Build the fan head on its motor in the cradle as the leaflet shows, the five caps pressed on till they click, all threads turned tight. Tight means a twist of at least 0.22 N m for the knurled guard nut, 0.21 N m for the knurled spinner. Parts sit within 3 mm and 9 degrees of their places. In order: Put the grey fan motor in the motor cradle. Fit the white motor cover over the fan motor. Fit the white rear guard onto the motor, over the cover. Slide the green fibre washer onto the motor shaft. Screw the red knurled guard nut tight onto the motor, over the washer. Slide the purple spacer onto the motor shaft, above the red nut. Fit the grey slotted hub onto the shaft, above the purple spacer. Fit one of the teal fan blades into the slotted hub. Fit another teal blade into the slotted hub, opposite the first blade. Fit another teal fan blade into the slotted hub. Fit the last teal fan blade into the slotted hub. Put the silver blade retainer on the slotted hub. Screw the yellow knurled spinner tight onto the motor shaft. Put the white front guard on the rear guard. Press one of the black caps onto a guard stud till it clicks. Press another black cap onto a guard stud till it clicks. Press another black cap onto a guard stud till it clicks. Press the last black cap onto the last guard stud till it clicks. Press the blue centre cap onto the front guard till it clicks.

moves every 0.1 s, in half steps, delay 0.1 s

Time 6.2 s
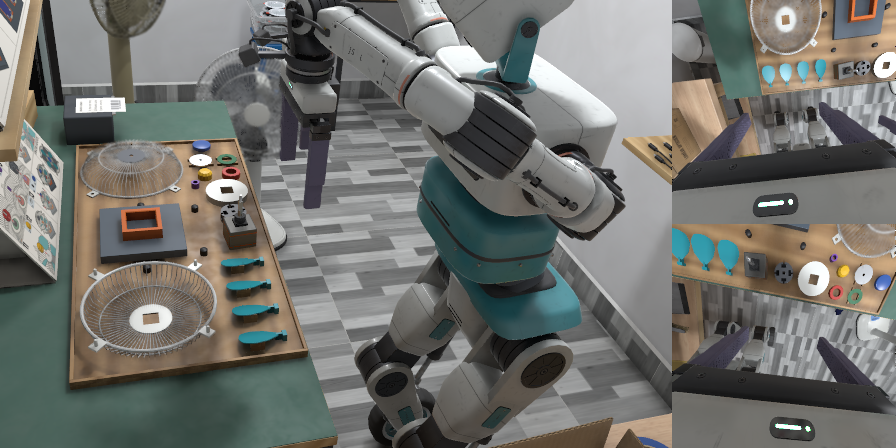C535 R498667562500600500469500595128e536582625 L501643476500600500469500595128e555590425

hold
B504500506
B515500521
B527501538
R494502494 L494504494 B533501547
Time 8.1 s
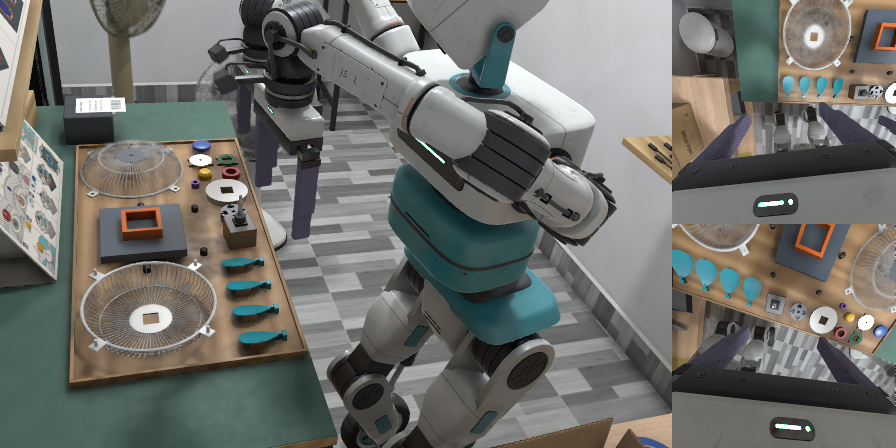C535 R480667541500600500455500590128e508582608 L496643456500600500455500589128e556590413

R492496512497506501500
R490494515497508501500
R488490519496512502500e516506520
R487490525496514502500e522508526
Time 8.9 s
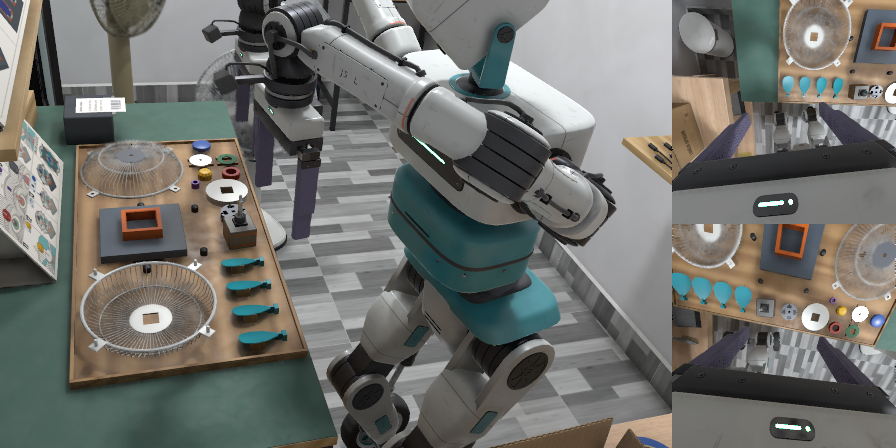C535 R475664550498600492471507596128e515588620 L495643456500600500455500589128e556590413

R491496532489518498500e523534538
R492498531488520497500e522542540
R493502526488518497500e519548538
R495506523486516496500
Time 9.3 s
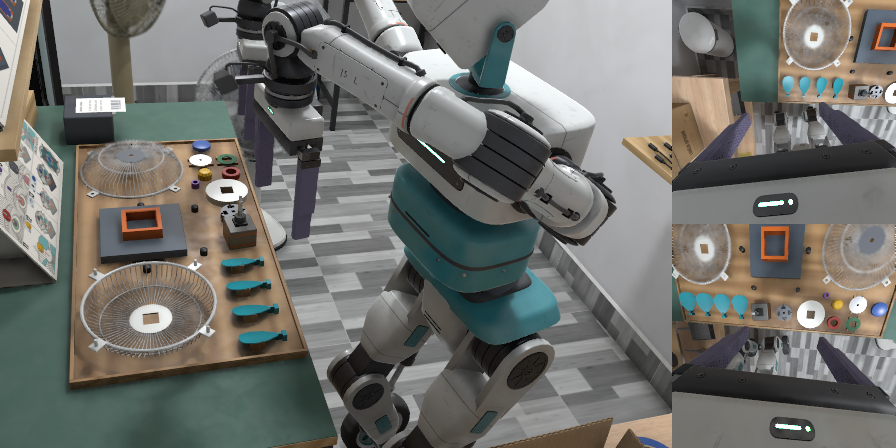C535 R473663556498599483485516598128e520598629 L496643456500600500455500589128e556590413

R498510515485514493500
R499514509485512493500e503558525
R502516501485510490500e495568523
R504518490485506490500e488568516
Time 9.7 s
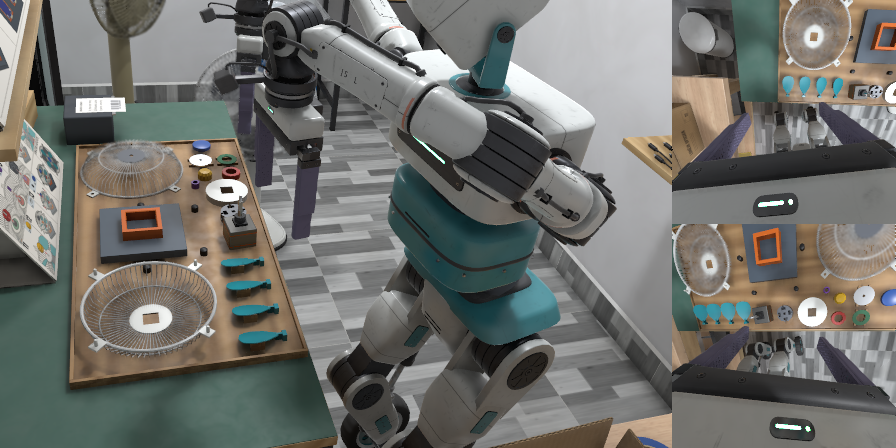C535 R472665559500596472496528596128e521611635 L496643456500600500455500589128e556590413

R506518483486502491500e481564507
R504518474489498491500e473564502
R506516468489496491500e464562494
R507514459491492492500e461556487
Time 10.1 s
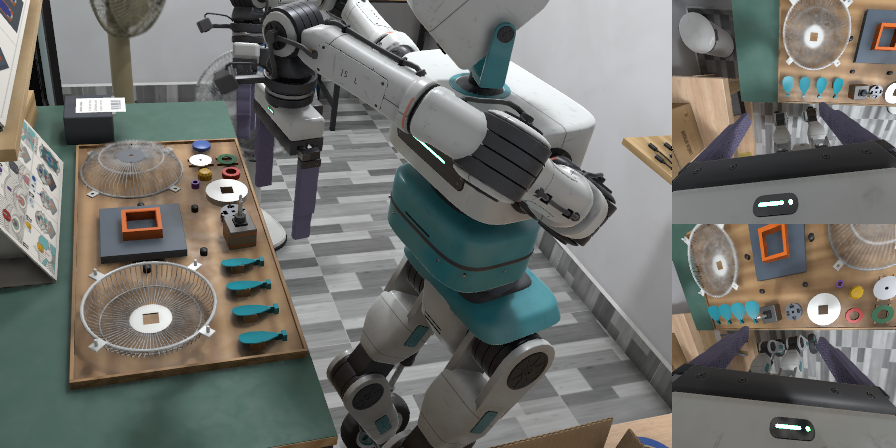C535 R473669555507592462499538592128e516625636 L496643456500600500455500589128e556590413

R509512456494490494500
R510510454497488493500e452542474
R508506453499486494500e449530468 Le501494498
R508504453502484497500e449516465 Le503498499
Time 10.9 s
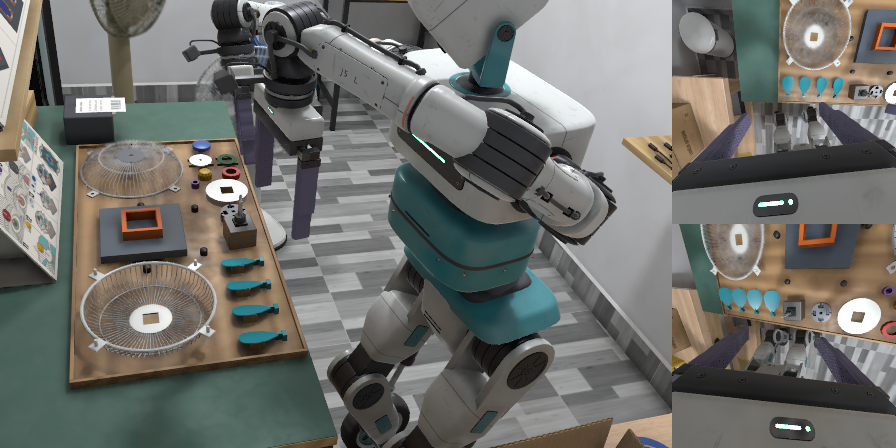C535 R477671536519592466482537591128e494633621 L495643456500600500455500589128e556589414

R503494473514486509500e464476460 Le498506499
R501492479515488510500e466470457
R496490483515490510500e473466464
R496490488514490511500e478464464
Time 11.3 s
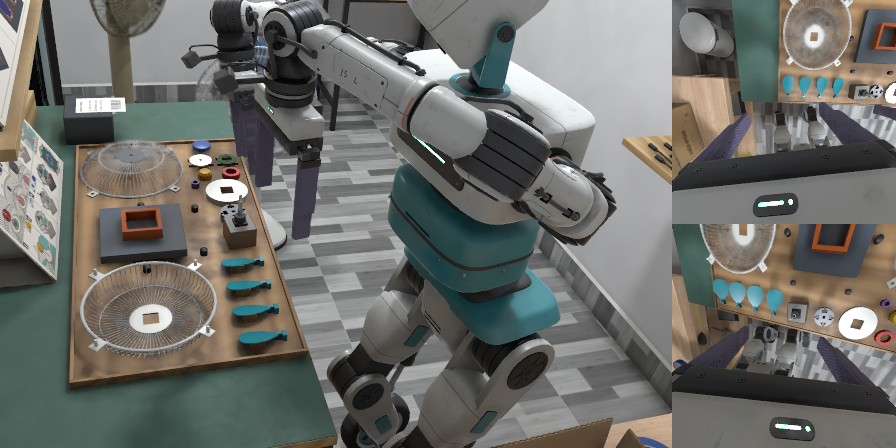C535 R477670530516596478471526592128e487627613 L496643456500600500455500589128e556590414

R494490491516492512500e482464469
R494490494514494511500e486462470
R492490497514496511500e490466475
R493490500512496510500e492472479
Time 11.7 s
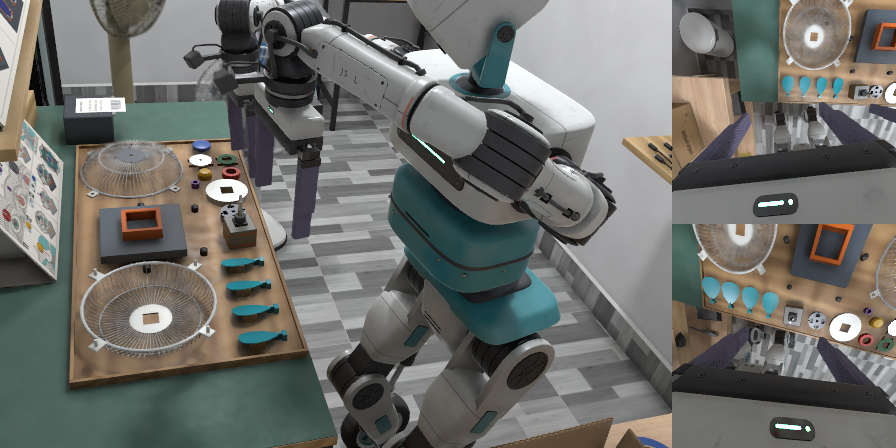C535 R476668529508599490465512593128e484619606 L496643456500600500455500589128e556590413

R493490500511498509500e495474482
R492490502509498508500e497476486
R493492503507498507500e499480490
Re500486493
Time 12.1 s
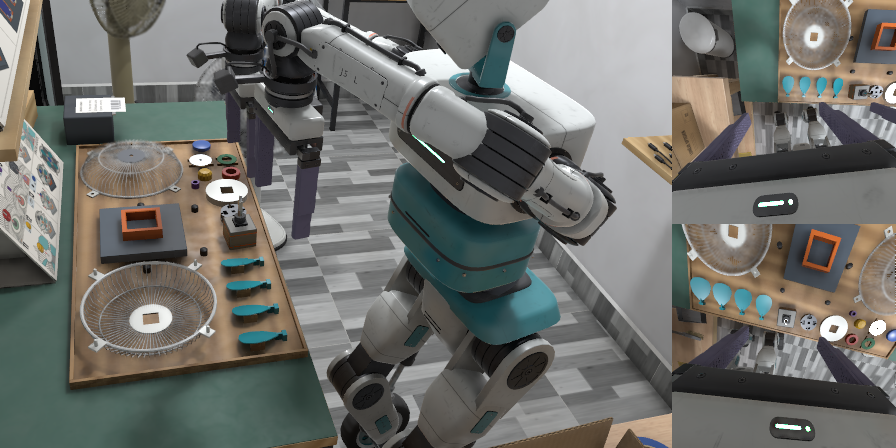C535 R474665529501600498462502593128e483614603 L496643456500600500455500589128e556589413

R497498501503500502500
hold
hold
hold
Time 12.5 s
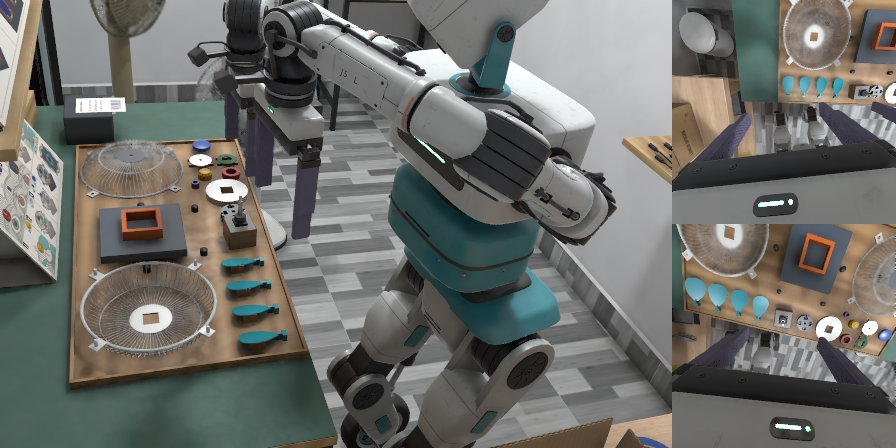C535 R474665529500600500462500593128e483613602 L495643456500600500455500589128e556589413

R502528501498500499460 L525500487
R503554499498500499460 L548500473
R503558499500500500460 L565500465
R500546500 L571500462
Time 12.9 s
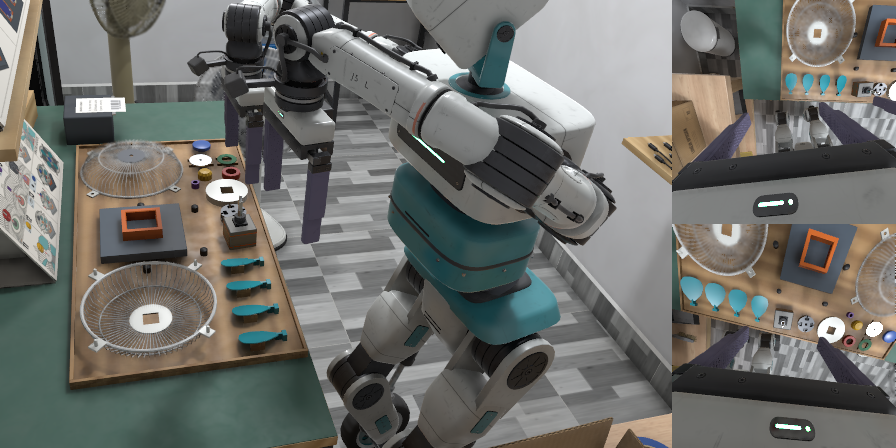C535 R474672529501600500462500593128e482617603 L502643453500600500455500589128e563590406

R500528500500500500460 L575500460
R500512500500500500475 L575500460e567506457
L575498457e570508461
L573498459e569516463
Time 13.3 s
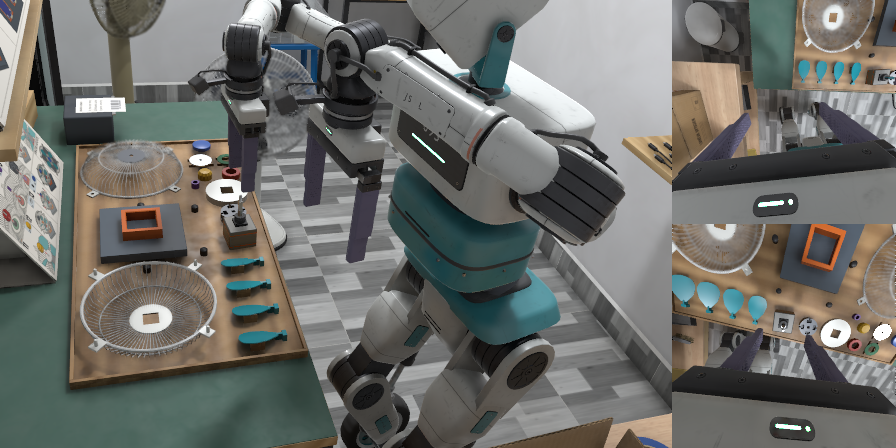C535 R474678529501600500462500593077e482619603 L520643443499600500455499589128e578592396

L575500460e569520466
L575500460e571522470
L575500460
L575500460
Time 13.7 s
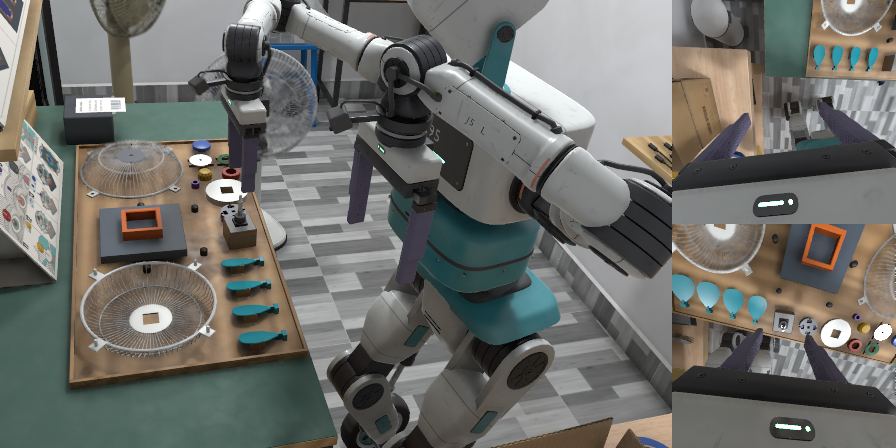C535 R474678529501600500462500593077e482619604 L537643434499600500455499589128e594597389

L573500459
L571500460
L562500466
L549498475
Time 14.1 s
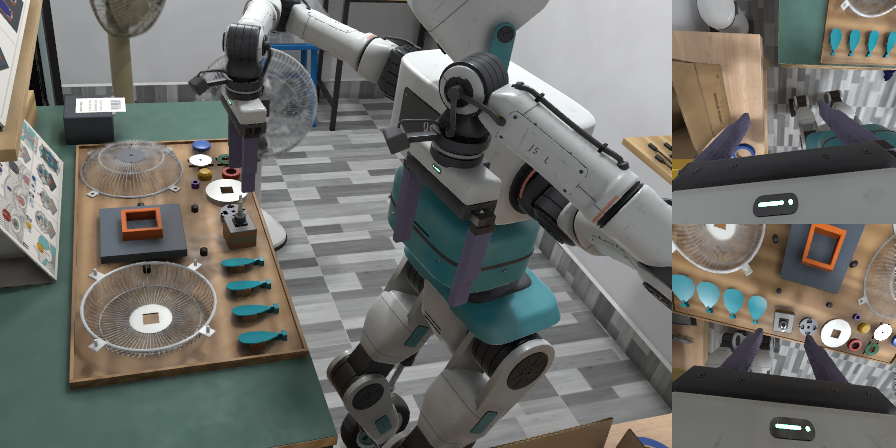C535 R474678529501600500462500593077e482619604 L550643426499600500455499589128e609605385

L526498486
L508500495
hold
hold
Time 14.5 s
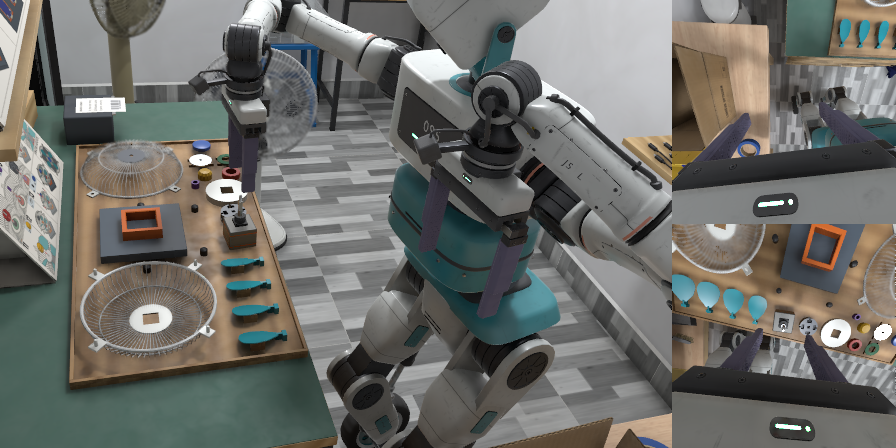C535 R474678529500600500462500593077e482619603 L555643424500600500455500589128e612607385

R501528498
R499562497499500502500e499514502
R498588499
R500596500 L500500500
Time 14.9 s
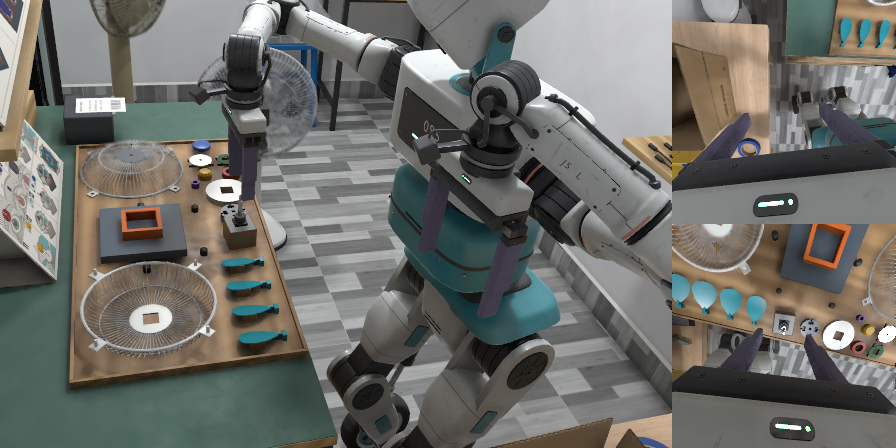C535 R474686529500600500462500593077e482622604 L555643424500600500455500589128e611607385

R501590498
R500574500
R500552500
R500534500
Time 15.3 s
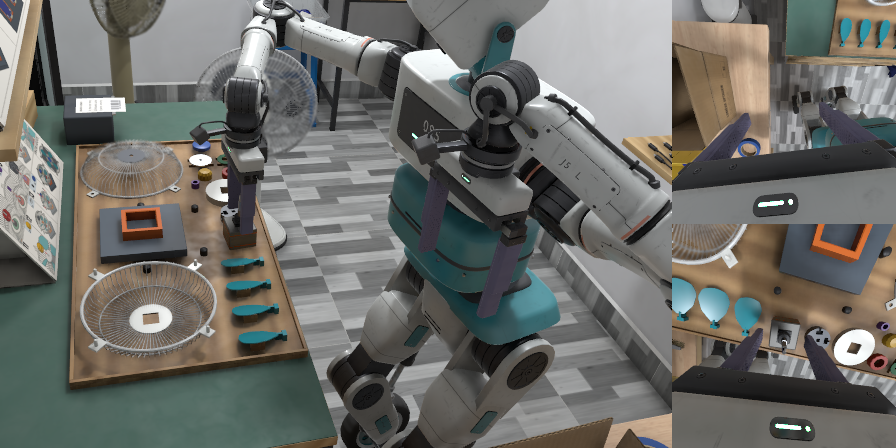C535 R474706529500600500462500593077e481628603 L555643424500600500455500589128e612607385

R500518500
R500508500
hold
hold
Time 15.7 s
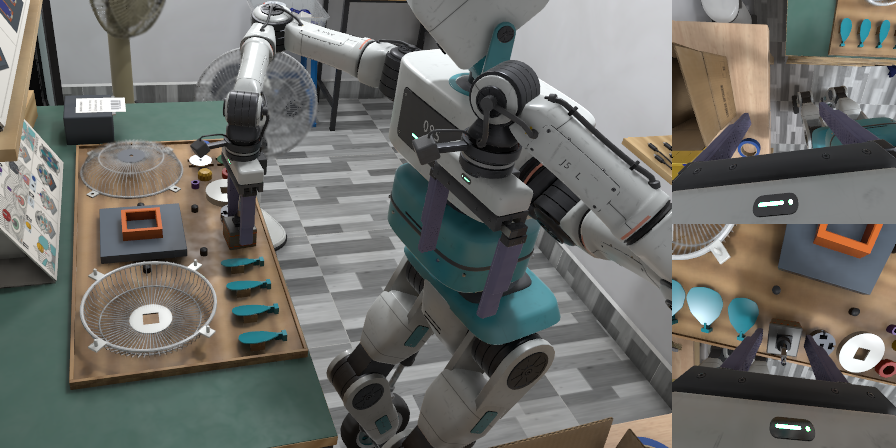C535 R474708529500600499462500593077e481629603 L555643424500600500455500589128e612607385

R500500500500502500460
R500500500500502500460
R500500500500500500460
hold
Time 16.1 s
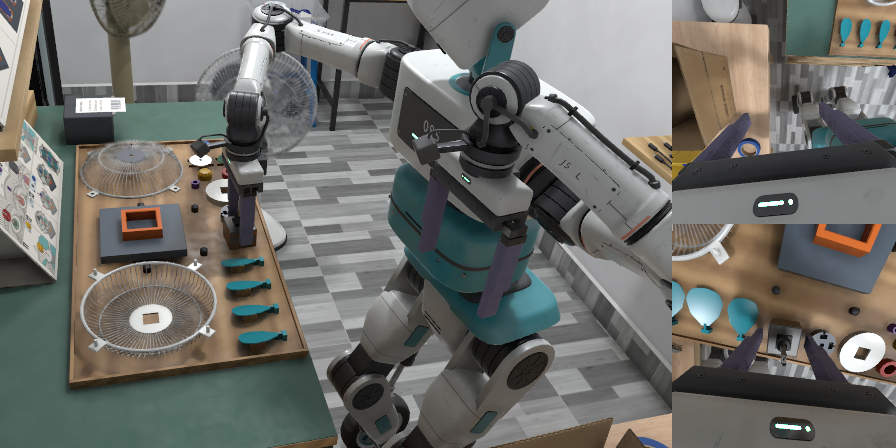C535 R474708529500600499463500593059e481629603 L555643424500600500455500589128e612607385

R500500500500500500460
R500500500500500500490
R500500500500500500490
R500500500500500500490
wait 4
R500470500
R496440500
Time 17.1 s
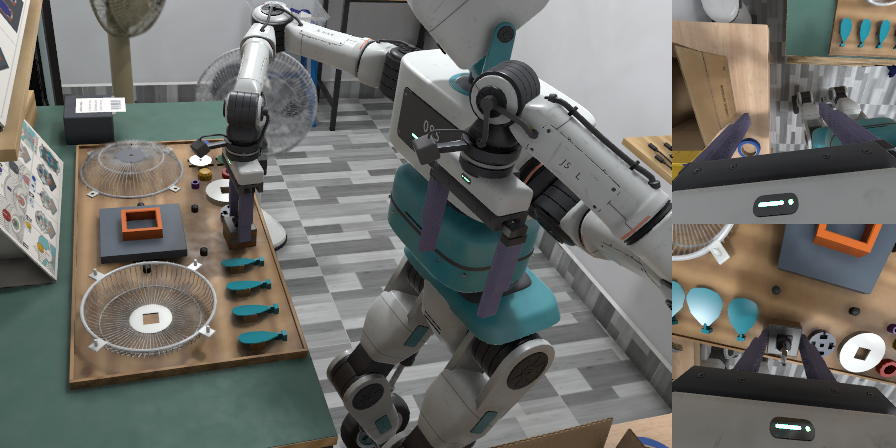C535 R474707529500600500463500593056e481629603 L555643424500600500455500589128e612607385

R472426496500502500500e501468498
R444428495500504500500e498468489
R416442494499504502500e493478481
R402460494499506502500e488488474
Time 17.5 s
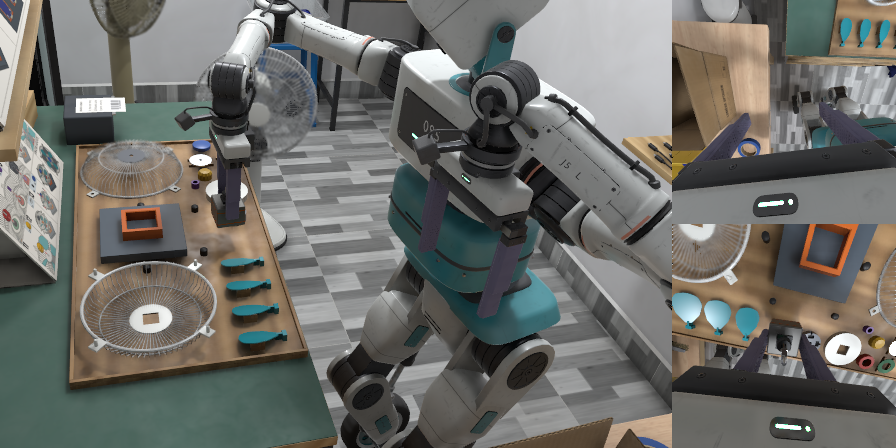C535 R460691528500600500465501594056e480623602 L555643424500600500455500589128e611607385

R396472493499506502500e485490467
R394472492499506502500
R393472493501506503500
R397476494501506503500
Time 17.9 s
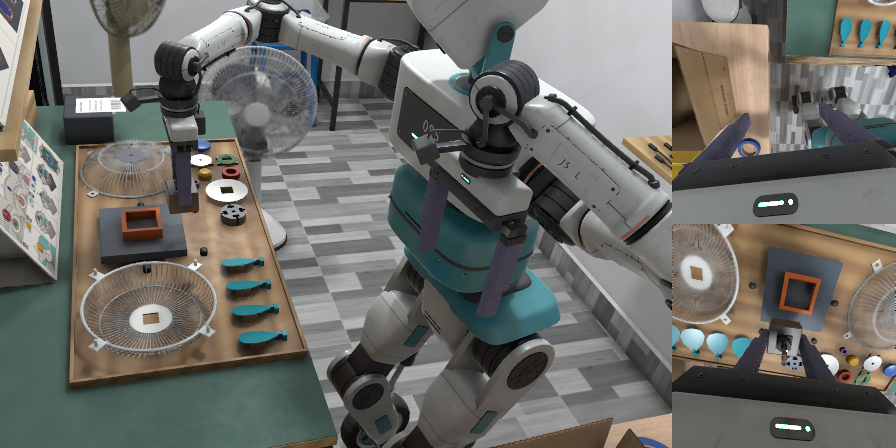C535 R440687527501600499469501595056e477622593 L555643424500600500455500589128e612607385

R413498495501506503500
R436522497
R463538498501502503500
R487540499
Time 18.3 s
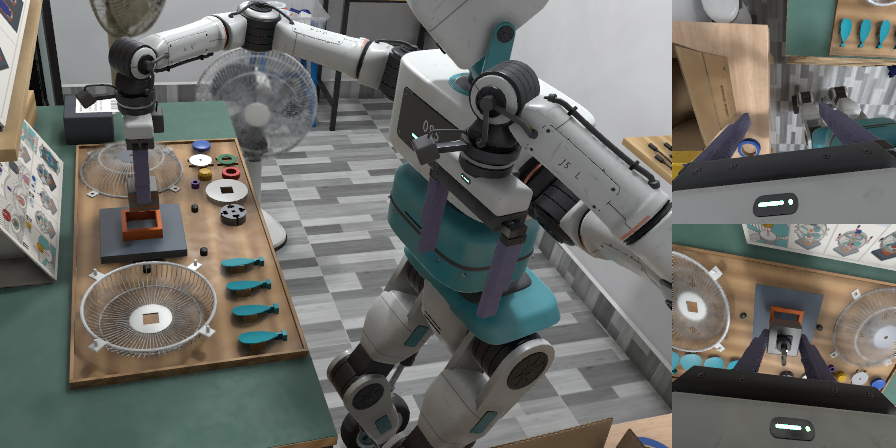C535 R426692526500600499472501596056e474624584 L555643424500600500455500589128e612607385

R498526499
R500508500
R500500500
hold
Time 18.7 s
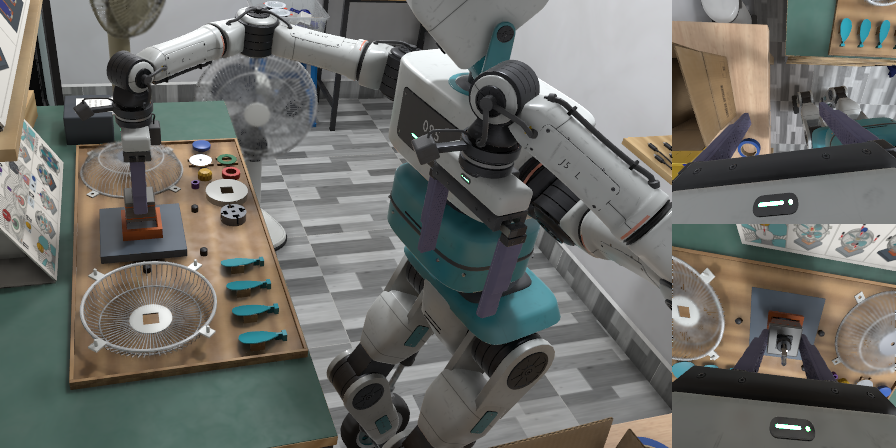C535 R426695526500600499472500596056e474625584 L555643424500600500455500589128e612607385

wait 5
R503494499
hold
hold
hold
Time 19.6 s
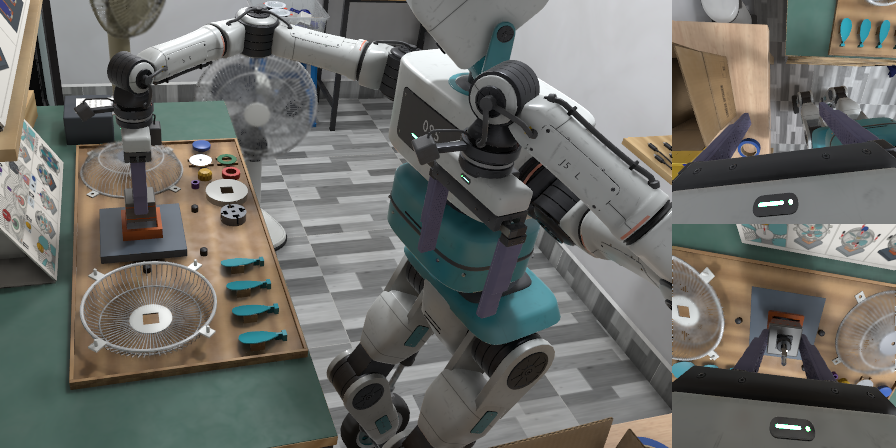C535 R426695526500600500472500596056e474625584 L555643424500600500455500589128e612607385

R503504499
R503514499
R503522499
R501522498
R500522500
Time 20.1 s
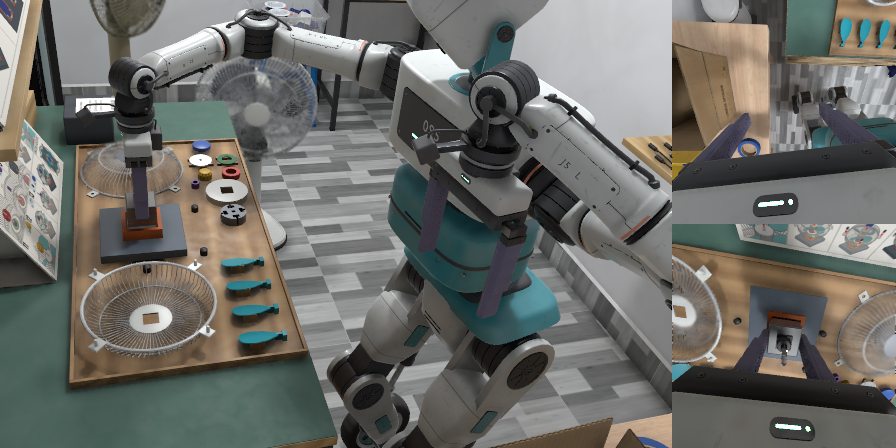C535 R426698525500600499472500596056e474627584 L555643424500600500455500589128e612607385

R503524499500500500500
R503512499
R503502499
hold
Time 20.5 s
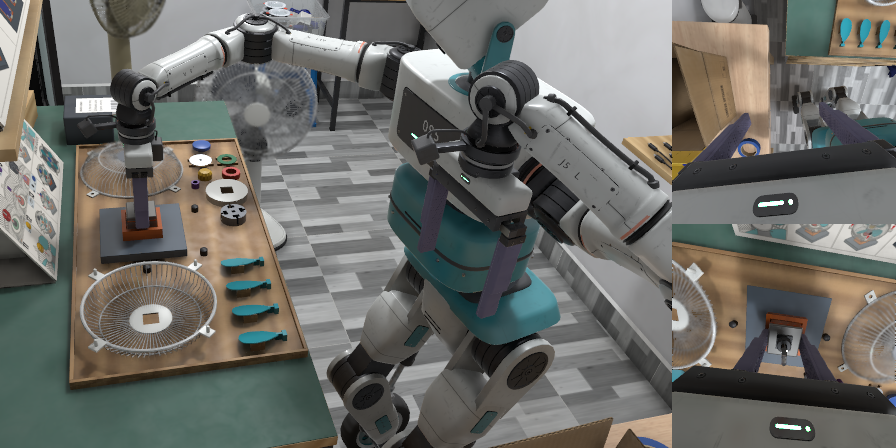C535 R426703525499600499473500596056e474629584 L555643424500600500455500589128e612607385

R503498499
hold
hold
R503500499500500500514
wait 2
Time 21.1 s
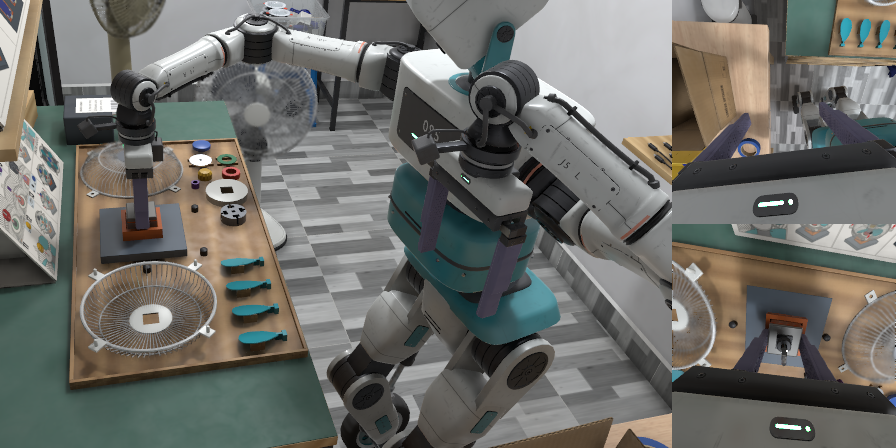C535 R426703525499600499473500596056e474629585 L555643424500600500455500589128e612607385

hold
R499502502
hold
hold
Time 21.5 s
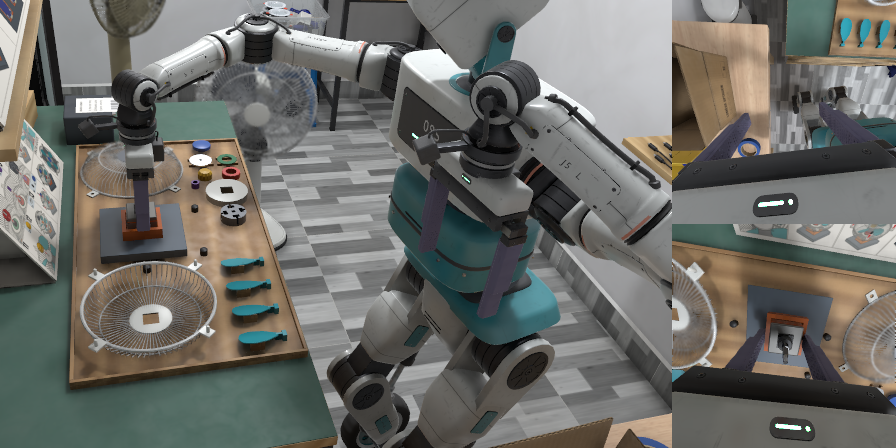C535 R426703525499600499473500596070e474629584 L555643424500600500455500589128e612607385

hold
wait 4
R499472502
R499440502e503468502
R500414500
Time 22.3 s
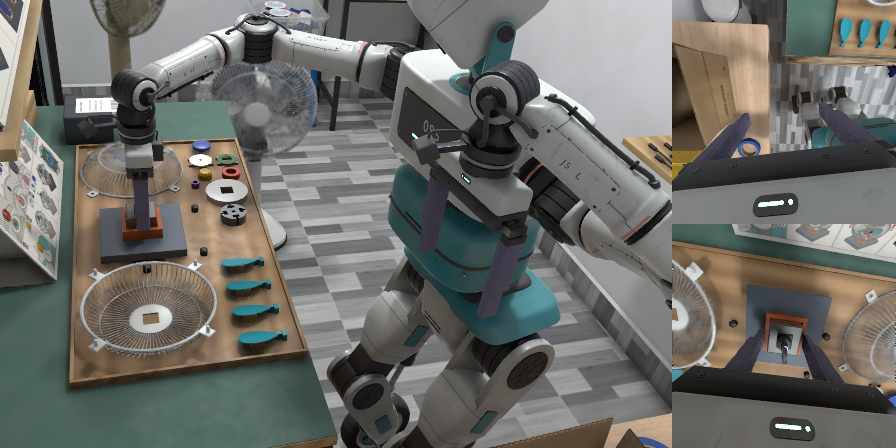C535 R426699526499600499473500596070e474626585 L555643424500600500455500589128e611607385

R503402502500502500532
R509408508500508500500
R518428521501514498500
R532466539501520498500
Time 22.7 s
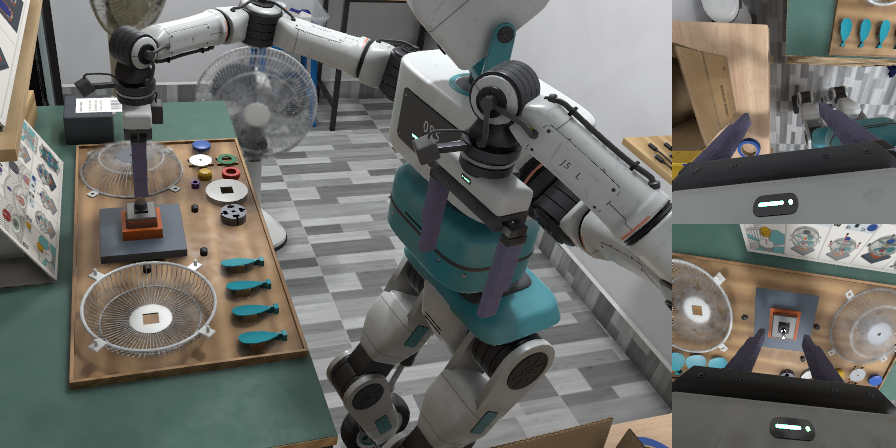C535 R428680527499600499477500597070e475618587 L555643424500600500455500589128e611607385

R546504555500524500500
R555534566498528499500
R558550570499532497500
R558556570501536498500
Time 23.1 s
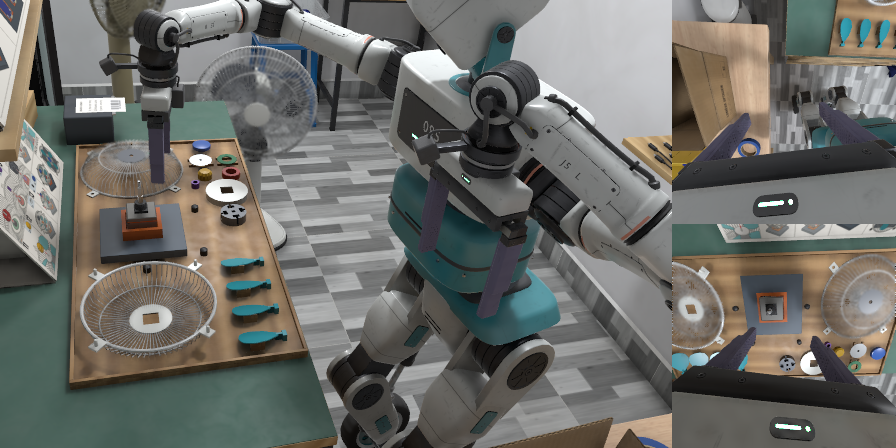C535 R439683541499600499499501600102e482622604 L555643424500600500455500589128e611607385

R559558568501538498500
R560556569501536498500
R559556571499534497500
R558556570499530497500
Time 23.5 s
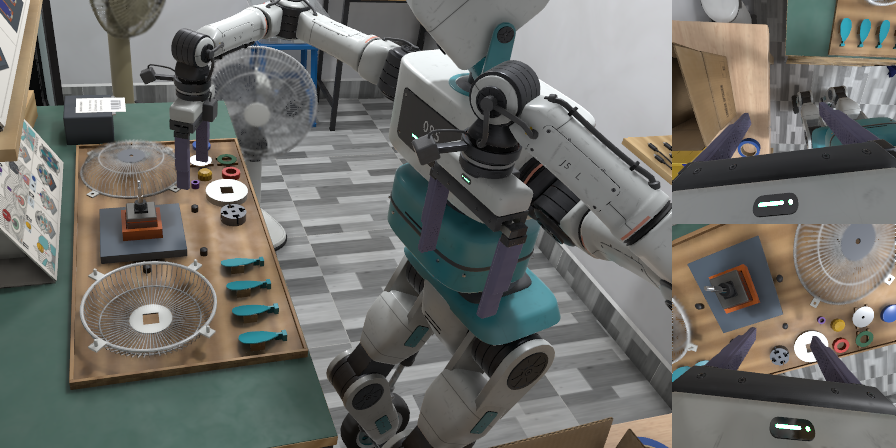C535 R452695556499600500526501596102e493628620 L555643424500600500455500589128e611607385

R555554566501526498500
R544542550500518500500
R531528534500510500500
R516514520501504498500
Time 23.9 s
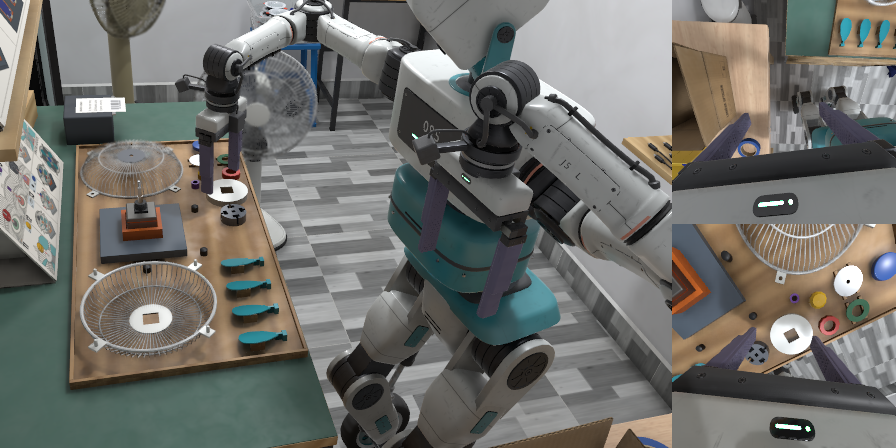C535 R461704567499600499540501592102e505632630 L555643424500600500455500589128e611607385

R506506509501502498500
hold
hold
R500500500
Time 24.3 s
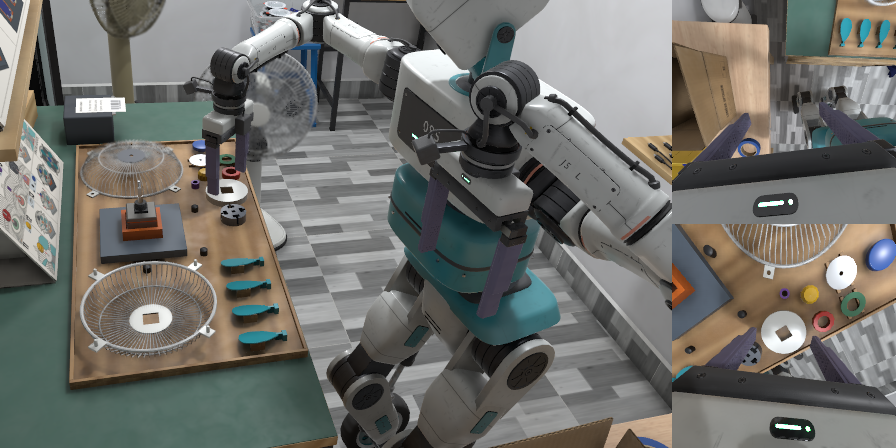C535 R462706569499600500541500591102e506632630 L555643424500600500455500589128e611607385

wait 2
R500520500
R500540500
R500540500
R500528500
